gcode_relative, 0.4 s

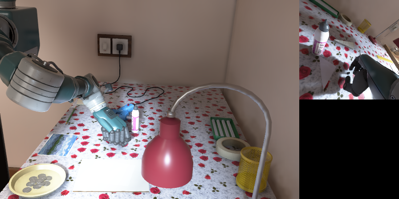R 443 -121 739, 0 0 -100, 91 -41 0, 9, tips 17 29 107, 18 64 108, 6 43 74, -10 40 66, -21 39 59. Camera 587 -990 1249, -4 93 -36, 100 6 4

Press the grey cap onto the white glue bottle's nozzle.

G91 G1 X-0.1 Y0.3 Z-4.6 A0.0 B0.0 C0.0 S9.6
